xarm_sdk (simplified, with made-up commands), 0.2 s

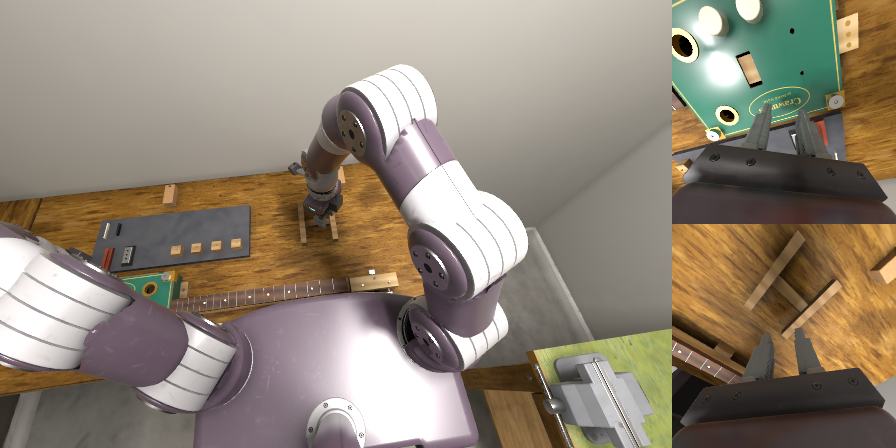R 396 -30 108, 0 0 -100, 80 -60 0, 31. L 289 530 96, -2 -1 -100, 48 88 -1, 35. Base. Camera 6 -6 786, 47 -7 -88, -14 -99 0
right.set_servo_cartesian([395.8, -30.2, 108.1, 180.0, 0.2, 52.9])
right.set_gripper_position(280)
left.set_servo_cartesian([288.5, 530.5, 95.8, -179.2, -0.7, 151.5])
left.set_gripper_position(318)
base.move(0.0, 0.0, 0.0)

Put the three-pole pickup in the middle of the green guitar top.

right.set_servo_cartesian([395.7, -30.1, 108.1, 180.0, 0.3, 52.9])
left.set_servo_cartesian([345.7, 528.8, 95.5, -179.8, -0.4, 166.5])
base.move(0.1, 0.1, 0.0)
